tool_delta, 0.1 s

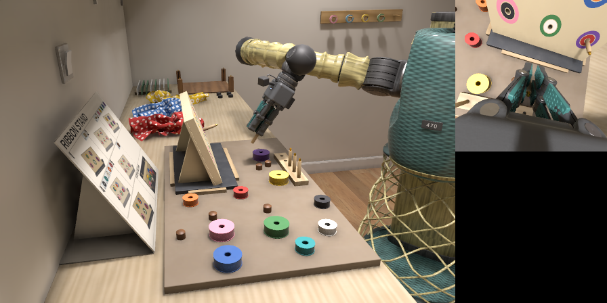R 81 339 1037, -55 83 -9, -16 0 99, 8. Base. Camera 1262, -1 37 93, 100 2 0

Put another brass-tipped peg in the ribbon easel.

R519506509500519500492 B500500500
